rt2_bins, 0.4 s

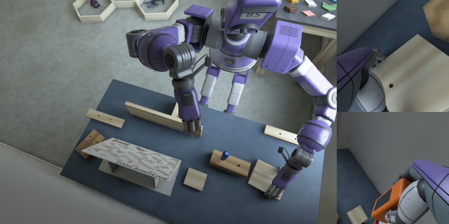R 527 -32 521, 1 5 -100, 87 50 4, 35, tips 10 25 123, 20 74 125, 4 77 125, -13 76 122. L 502 399 6, 0 1 -100, -98 21 0, 96, tips 14 33 111, 21 -126 110, 4 -125 113, -12 -125 110. Base. Camera 792 45 1194, -35 -22 -91, -38 92 -8

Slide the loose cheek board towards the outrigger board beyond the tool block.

0 128 128 128 128 128 128 202 128 128 128 128 128 128 128 128 128 128 128 128 79 122 128 128 129 109 0 128 128 128 128 128 128 128 128 128 128 130 128 128 128 128
